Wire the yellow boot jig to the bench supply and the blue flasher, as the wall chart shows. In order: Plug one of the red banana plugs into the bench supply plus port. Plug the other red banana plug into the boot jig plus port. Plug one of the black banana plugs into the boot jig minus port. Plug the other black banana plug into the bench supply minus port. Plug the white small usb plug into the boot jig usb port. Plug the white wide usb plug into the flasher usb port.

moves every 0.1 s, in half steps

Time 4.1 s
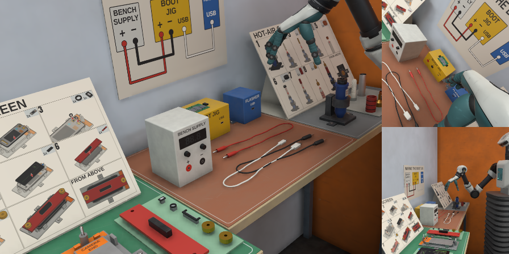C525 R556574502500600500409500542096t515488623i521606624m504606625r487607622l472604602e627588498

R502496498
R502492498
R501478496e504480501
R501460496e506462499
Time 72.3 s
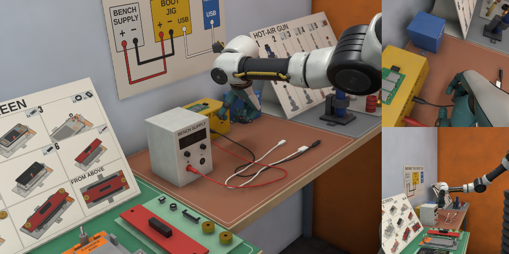C525 R515615506449586505574541553015t517525606i517568608m507544574r490540566l479539560e569556423

R566492482506526489500
R570494484508528487500
R572496483508530485500
R572498483506532485500
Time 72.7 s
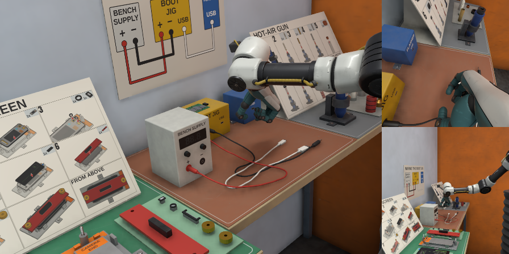C525 R529615503459589519587531539015t517525606i517568608m507544574r490540566l479539560e581559423

R573496485504532485500
R573498485504530485500
R573498485504530483500
R573500485504532483500
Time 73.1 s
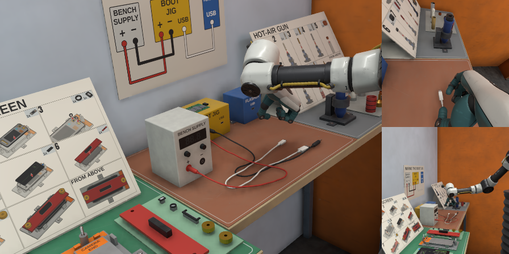C525 R543615502472592529595522522015t517525606i517568608m507544574r490540566l479539560e589559423

R571500486502532484500
R571504488502532484500
R569514488499532482500
R563524489500530484500
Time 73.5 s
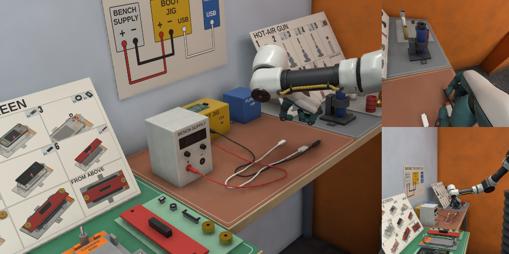C525 R561617499493594535600509497015t517525606i517568608m507544574r490540566l479539560e591559423

R551536489498526486500
R539546490498522488500
R527548492499514492500
R519538493
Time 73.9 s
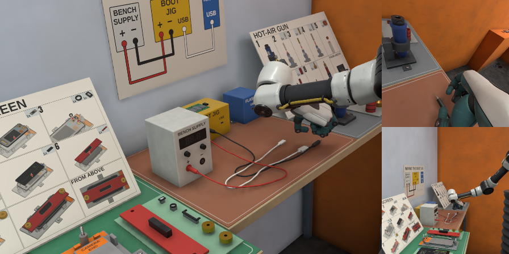C525 R570626498506594533598501481015t517525606i517568608m507544574r490540566l479539560e585562421

R511520494
hold
R502496498
R500496498
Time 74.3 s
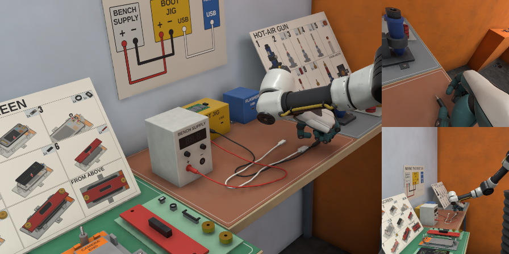C525 R571629498506594534598500481015t517525606i517568608m507544574r490540566l479539560e584562420

hold
hold
R495508497
R493520497
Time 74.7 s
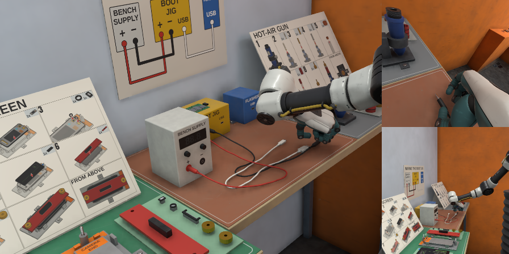C525 R571630498506594534598500481015t517525606i517568608m507544574r490540566l479539560e583563420

R493524497500500498500
R497518496
R499512496
R501508496
